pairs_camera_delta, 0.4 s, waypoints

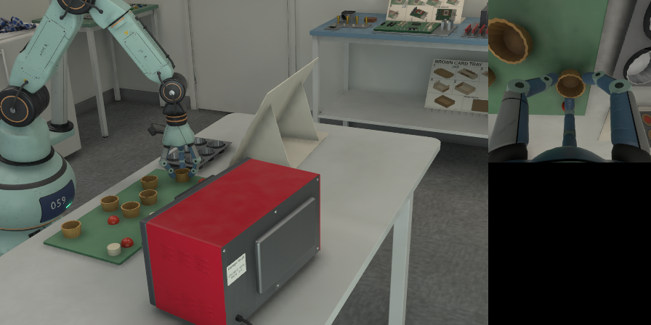R -182 25 1812, 5 92 39, 83 -26 49, 43, tips 0 -29 147, 26 15 146, -26 14 146. Base. Camera 1520, -5 -92 -40

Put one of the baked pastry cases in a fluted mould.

position x=+0 y=-42 z=+7 grip=-15 thumb thumb_x=+0 thumb_y=+6 thumb_z=-2 index index_x=-7 index_y=-4 index_z=-3 middle middle_x=+7 middle_y=-4 middle_z=-3 | base forward=+0 left=+0 turn_left=+0.0
